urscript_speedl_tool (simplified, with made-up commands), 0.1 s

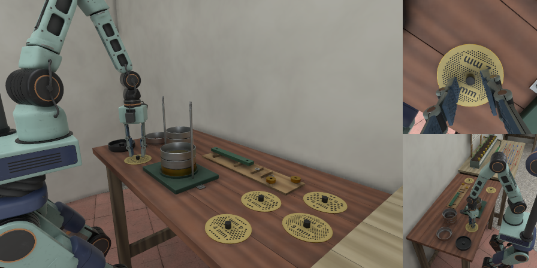R -266 335 952, 0 100 0, 100 0 -4, 36. Base. Camera 373, -1 27 96, 100 2 0

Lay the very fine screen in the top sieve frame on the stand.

speedl(in_tool([-0.004, -0.001, 0.046, 0.00, 0.00, 0.00]), a=5)
rq_move(188)
set_base([0.000, 0.000, 0.00])
